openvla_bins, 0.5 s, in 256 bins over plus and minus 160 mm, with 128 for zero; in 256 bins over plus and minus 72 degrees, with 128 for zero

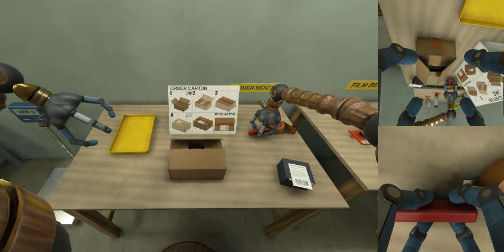R 449 32 960, 0 71 71, 84 38 -38, 41, tips 0 -30 179, 30 0 179, 0 31 179, -30 0 179. L -339 6 598, 60 48 64, -68 -11 72, 100, tips 0 60 179, 60 0 179, 0 -60 179, -60 0 179. Base. Head 9 45. Camera 732, 0 -71 -71

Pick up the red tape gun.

128 128 128 128 128 128 4 128 143 121 107 129 117 128 107 117 150 128 117 128 128 128 128 128 128 131 128 128 128 128 128 128 128 128 128 128 128 128 128 128 128 128 128
